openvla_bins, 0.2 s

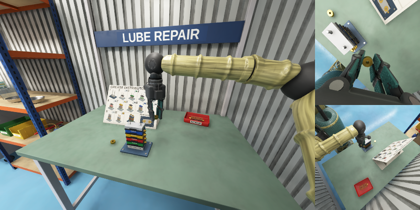R -10 47 516, 0 93 37, 93 -13 34, 25. Base. Camera 435, 0 -93 -38

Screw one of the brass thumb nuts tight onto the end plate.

94 122 123 128 92 114 35 128 128 128
